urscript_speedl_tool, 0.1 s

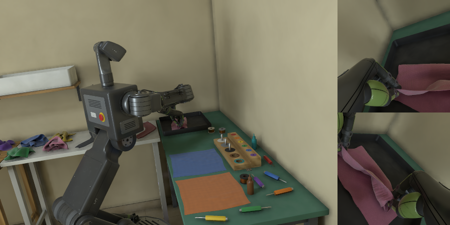R -12 623 1786, 11 98 14, 87 -17 46, 0, tips 16 47 123, 22 53 127, 3 45 125, -13 47 122, -28 49 109. L -39 620 1961, 21 98 -6, -81 14 -58, 0, tips 12 -44 124, 22 -51 126, 2 -49 125, -13 -47 122, -28 -48 109. Base. Camera 663, -4 29 96, 99 12 0

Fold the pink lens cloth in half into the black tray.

speedl(in_tool([0.009, -0.024, 0.018, 0.00, 0.00, 0.00]), a=5) # right
rq_move(254) # right
set_thumb([0.000, 0.000, 0.000]) # right
set_index([0.000, 0.000, 0.000]) # right
set_middle([0.000, 0.000, 0.000]) # right
set_ring([0.000, 0.000, 0.000]) # right
set_little([0.000, 0.000, 0.000]) # right
speedl(in_tool([-0.021, 0.029, 0.017, 0.00, 0.00, 0.00]), a=5) # left
rq_move(255) # left
set_thumb([0.000, 0.000, 0.000]) # left
set_index([0.000, 0.000, 0.000]) # left
set_middle([0.000, 0.000, 0.000]) # left
set_ring([0.000, 0.000, 0.000]) # left
set_little([0.000, 0.000, 0.000]) # left
set_base([0.000, 0.000, 0.00])
